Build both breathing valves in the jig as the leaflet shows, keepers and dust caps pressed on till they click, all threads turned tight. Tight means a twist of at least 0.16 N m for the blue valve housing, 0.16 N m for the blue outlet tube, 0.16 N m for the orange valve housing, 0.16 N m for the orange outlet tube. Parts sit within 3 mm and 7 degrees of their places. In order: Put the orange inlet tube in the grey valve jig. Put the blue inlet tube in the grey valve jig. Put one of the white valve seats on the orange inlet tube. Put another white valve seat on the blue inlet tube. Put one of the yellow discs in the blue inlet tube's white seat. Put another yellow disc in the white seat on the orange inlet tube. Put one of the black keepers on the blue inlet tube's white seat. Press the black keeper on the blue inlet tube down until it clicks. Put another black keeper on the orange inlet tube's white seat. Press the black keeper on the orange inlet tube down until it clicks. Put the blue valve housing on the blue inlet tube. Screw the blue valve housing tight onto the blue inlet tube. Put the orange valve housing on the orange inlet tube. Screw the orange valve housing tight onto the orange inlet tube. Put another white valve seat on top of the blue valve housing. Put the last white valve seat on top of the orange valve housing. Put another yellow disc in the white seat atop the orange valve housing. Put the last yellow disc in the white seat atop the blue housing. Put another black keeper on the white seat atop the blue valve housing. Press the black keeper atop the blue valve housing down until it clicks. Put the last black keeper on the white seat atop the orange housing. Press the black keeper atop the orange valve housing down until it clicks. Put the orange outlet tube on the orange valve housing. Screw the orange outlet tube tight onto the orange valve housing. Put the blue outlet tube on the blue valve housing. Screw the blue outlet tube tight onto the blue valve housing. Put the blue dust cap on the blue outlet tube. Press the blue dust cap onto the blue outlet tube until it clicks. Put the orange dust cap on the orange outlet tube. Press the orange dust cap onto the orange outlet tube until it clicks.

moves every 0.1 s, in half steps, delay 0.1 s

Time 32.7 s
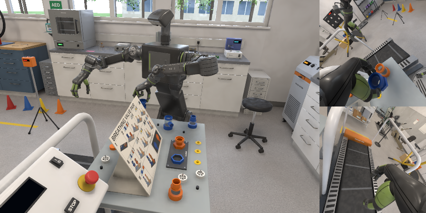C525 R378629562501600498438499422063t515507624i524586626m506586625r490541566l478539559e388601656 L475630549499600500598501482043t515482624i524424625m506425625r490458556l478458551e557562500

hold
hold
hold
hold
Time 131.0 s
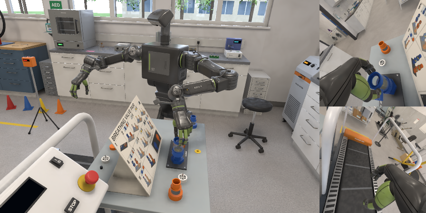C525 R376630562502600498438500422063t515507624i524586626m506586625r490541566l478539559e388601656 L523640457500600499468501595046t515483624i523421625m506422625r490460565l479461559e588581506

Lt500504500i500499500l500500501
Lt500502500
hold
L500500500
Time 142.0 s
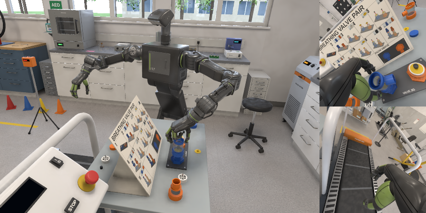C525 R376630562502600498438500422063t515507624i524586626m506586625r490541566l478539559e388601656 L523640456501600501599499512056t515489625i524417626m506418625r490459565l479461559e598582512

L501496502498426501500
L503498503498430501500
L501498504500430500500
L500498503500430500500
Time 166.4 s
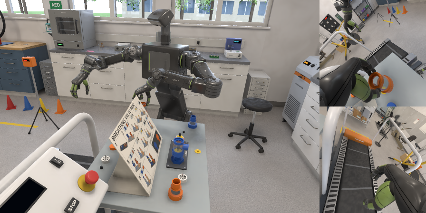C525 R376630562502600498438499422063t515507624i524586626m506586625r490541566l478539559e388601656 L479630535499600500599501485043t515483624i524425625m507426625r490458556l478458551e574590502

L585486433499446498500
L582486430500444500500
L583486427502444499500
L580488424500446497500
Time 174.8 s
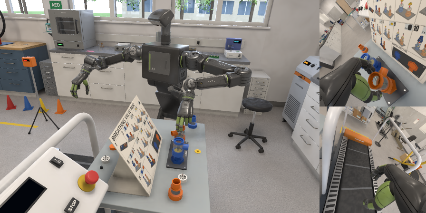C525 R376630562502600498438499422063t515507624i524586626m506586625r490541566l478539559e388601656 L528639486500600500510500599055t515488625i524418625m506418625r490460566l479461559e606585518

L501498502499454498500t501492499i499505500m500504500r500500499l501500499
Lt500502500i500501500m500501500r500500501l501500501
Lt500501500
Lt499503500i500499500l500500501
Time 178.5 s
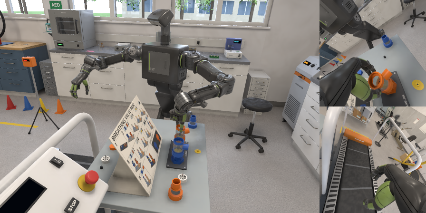C525 R376630562502600498438500422063t515507624i524586626m506586625r490541566l478539559e388601656 L527640487500600500506500400046t515485624i524423625m506425625r490458556l478458551e584587505

Lt500505500m500493500
Lt500503500m500496500r500501506l501502505
Lr500501504l501501503
Lt500499500
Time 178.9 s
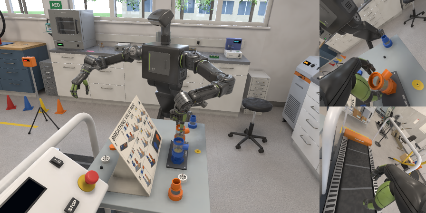C525 R376630562502600498438500422063t515507624i524586626m506586625r490541566l478539559e388601656 L527640487500600500507500400057t515489624i524417625m506418625r490459560l478460554e584587505

Lr500500502l500501504
L503498500500484500500
L503498500500442500500r500500502
L503498500500406500500r500500502l501500502
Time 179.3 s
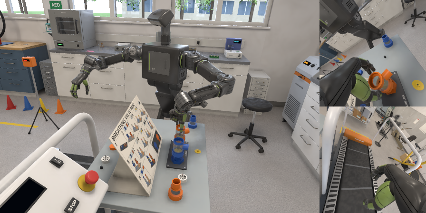C525 R376630562502600498438500422063t515507624i524586626m506586625r490541566l478539559e388601656 L527640486500600500517500401056t515489624i524417625m506418625r490459563l478461558e588587507

L503498500500392500500r500500502
L503496500498390501500r500500502e582480549
L503496500498390501500
L503496500498394501500
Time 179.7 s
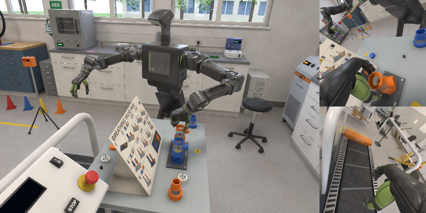C525 R376630562502600498438499422063t515507624i524586626m506586625r490541566l478539559e388601656 L527640486501600500582499443056t515489624i524417625m506418625r490460565l479461560e605583517

L501498502500400500500
L501498502498408501500
L503498503498416501500
L503498503500424500500
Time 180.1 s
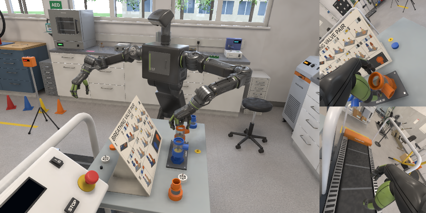C525 R376630562502600498438500422063t515507624i524586626m506586625r490541566l478539559e388601656 L528640485501600500599499513056t515488624i524417625m506418625r490460566l479461560e615579527

L501498502500428500500
L501498502500428500500
L503498503500426500500
L501498502497426500500
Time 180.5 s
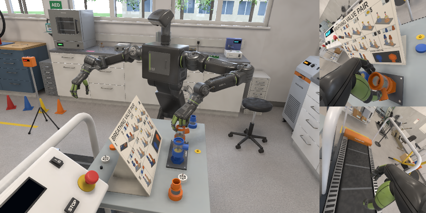C525 R376630562502600498438500422063t515507624i524586626m506586625r490541566l478539559e388602656 L528640486501600501578499563056t515488624i524417625m506418625r490460566l479461560e617579529

L501498502497418500500
L500498500497410500500t500499500i500501500m500501500e463520458
L502498499497402500500t500497500
L502496499499396498500t500491500i499504500m500504500r500500498l500499498
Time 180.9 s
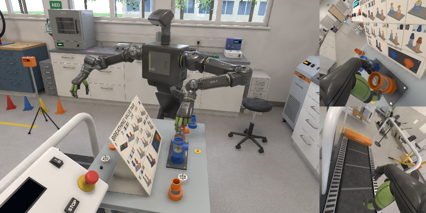C525 R376630562502600498438499422063t515507624i524586626m506586625r490541566l478539559e388602656 L528640486500600500525500597055t515488624i524418625m506418625r490460566l479461560e609583521

L501498502499420498500t500496500i500502500m500501500r500501500l500499500
L500498503499462498500t501490499i499506500m500505500r500500498l500500498
L503500503t500503500i500501500m500500501r500500501l500500501
hold
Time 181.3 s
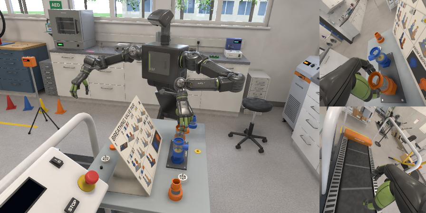C525 R376630562502600498438500422063t515507624i524586626m506586625r490541566l478539559e388601656 L528640486500600499480501598045t515482624i523421626m506422625r490460564l479461558e600587515

Lt500505500
Lm500499500r500500501
Lt500501500
Lt500495500i500505500m500506499
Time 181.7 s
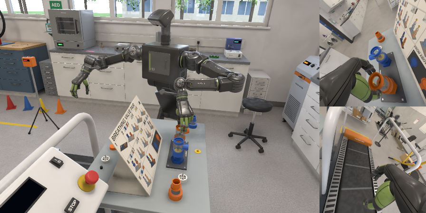C525 R376630562502600498438499422063t515507624i524586626m506586625r490541566l478539559e388601656 L528640486500600499480501598051t515487624i523421626m506421626r490460566l478461560e600587515

hold
Lt500495500i500505500
L501498502501500502500t500499500i500501500m500500501
L501498502501510502500t501492499i500504499m500502499r500500499l500500499
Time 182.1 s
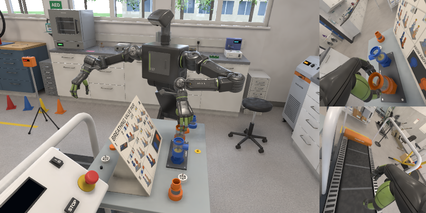C525 R376630562502600498438500422063t515507624i524586626m506586625r490541566l478539559e388601656 L528640486500600500480500598045t515485625i524425626m506425625r490460566l478461560e600587515

L500498500500550500500t501486498i499507499m500506499r500500497l501500497
L500500500500588500500t501481496i499509498m500508497
L501498502501600502500t501482497r500500497
L503498503501598502500t501482497i499510498m500508498r500500497l501500498
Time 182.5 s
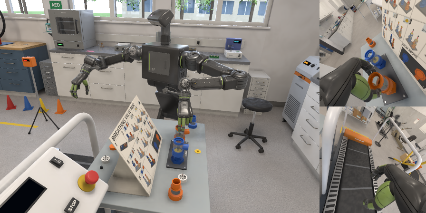C525 R376630562502600498438500422063t515507624i524586626m506586625r490541566l478539559e388601656 L528640486501600500523500597042t515483624i523425625m506426625r490460563l479461557e612582524

L501498502501590502500l501500498
L500498500501580502500r500500497l500500498
L500498500501574502500r500500497l500500498
L498498501500572503500
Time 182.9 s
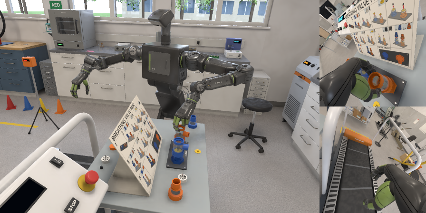C525 R376630562502600498438500422063t515507624i524586626m506586625r490541566l478539559e388602656 L528640486501600501577499563042t515483624i523425625m506426625r490460560l479461555e617579529

L500498500500572503500t500482497r500499497l500499498
L500498500501574502500
L500496503500580500500e472510469
L498496504500586500500r500499499l500499499
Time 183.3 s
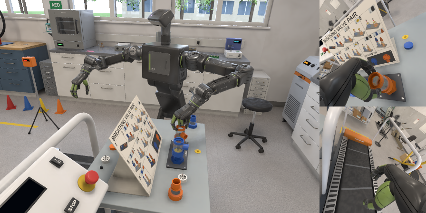C525 R376630562502600498438499422063t515507624i524586626m506586625r490541566l478539559e388601656 L528640485501600501599499514042t515483624i523425625m506426625r490459557l479460552e613580525

L497498503501594502500
L498500504501604502500e436520444
L498498504500608503500r499499499l500499499
L500498503498608501500
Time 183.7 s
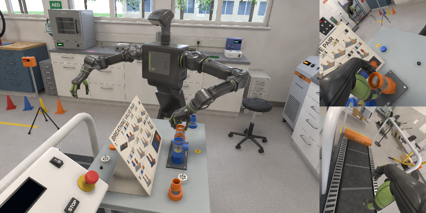C525 R376630562502600498438500422063t515507624i524586626m506586625r490541566l478539559e388601656 L527640486500600500583500444042t515483624i523425625m506426625r490459557l478459552e601584514

L501498504500610500500
L501498504499610498500e414510454
L501498504499588498500t500490499i500505500m500504499
L501498504499546498500t500499500i500501500m500501500
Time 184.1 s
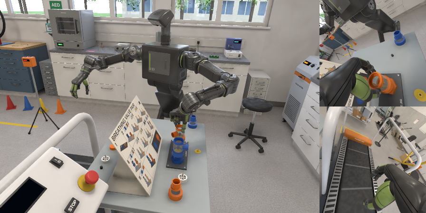C525 R376630562502600498438500422063t515507624i524586626m506586625r490541566l478539559e388601656 L527640486499600500518500402042t515483624i523425625m506426625r490458556l478458551e585587506

L503498503t500502500i500498500m500498500
Lt500504500i500496500m500496500
Lt500506500i500493500m500492500r500501502l500501501
Lt500505500m500493500r500501504l501503503
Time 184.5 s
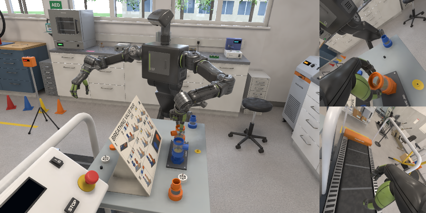C525 R376630562502600498438499422063t515507624i524586626m506586625r490541566l478539559e388601656 L527640487500600500506500400049t515486625i524422625m506423625r490458556l478458551e584587505

Lt500502500i500497500r501503505l500501503
Lm500499500r500501506l501501505
Ll501501504
Lt500499500r500499503l500500503
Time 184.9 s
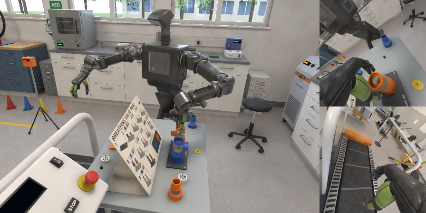C525 R376630562502600498438500422063t515507624i524586626m506586625r490541566l478539559e388601656 L527640487500600500506500400057t515489625i524418625m506418625r490460562l478460556e584587505

L503498500500480500500r500500502l500500502
L502498499500436500500r500500502l500500502e540496517
L503498500500404500500r500500502
L503498500500394500500
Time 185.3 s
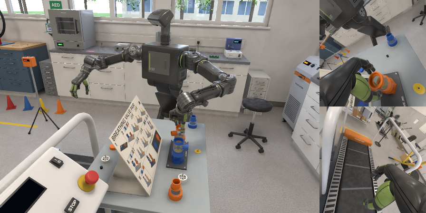C525 R376630562502600498438500422063t515507624i524586626m506586625r490541566l478539559e388601656 L527640486501600500537500407056t515489625i524418625m506418625r490460565l478460559e592586509

L503498500498392501500
L503496500498390501500e578476555
L503496500498394501500
L500496500498400501500
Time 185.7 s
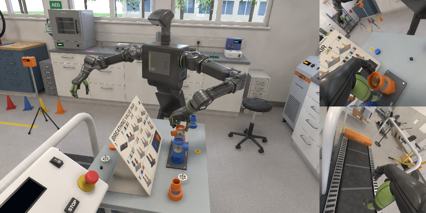C525 R376630562502600498438499422063t515507624i524586626m506586625r490541566l478539559e388601656 L528640486501600500593499463056t515489625i524418625m506418625r490460566l478461559e609582521

L501498502498408501500
L501498502498418501500
L501498502500426500500
L501498504500430500500
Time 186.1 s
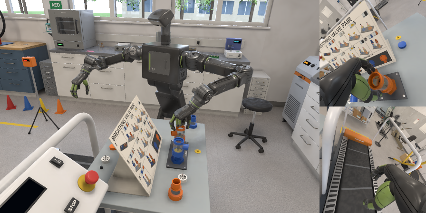C525 R376630562502600498438499422063t515507624i524586626m506586625r490541566l478539559e388601656 L528640485501600500596499528056t515489625i524418625m506418625r490460566l478461559e616579528

L503498503500430500500
L503498503500428500500
L501498502499426498500
L500498500497418500500
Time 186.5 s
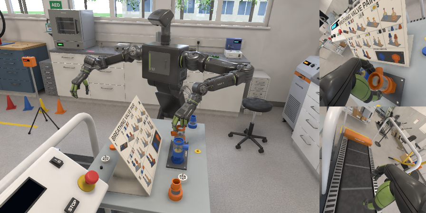C525 R376630562502600498438499422063t515507624i524586626m506586625r490541566l478539559e388601656 L528640486501600501564499577056t515489625i524418625m506418625r490460566l478461559e616579528

L500498500497410500500i500501500m500501500e463516458
L501496502497402500500t500497500
L502496499499396498500t500491499i500504499m500504499r500500498l501500499
L501498502499420498500t500497500i500502500m500502500r500500499l501500500
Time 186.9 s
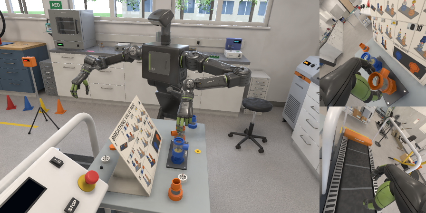C525 R376630562502600498438499422063t515507624i524586626m506586625r490541566l478539559e388601656 L528640486500600500506500600054t515487625i524418625m506419625r490460566l478461559e605584517

L501498502499462498500t500491499i500506500m500506499r500500498l500500499
Lt500502500i500500501m500500501r500500501l500500501
Lt500503500
Li500499500
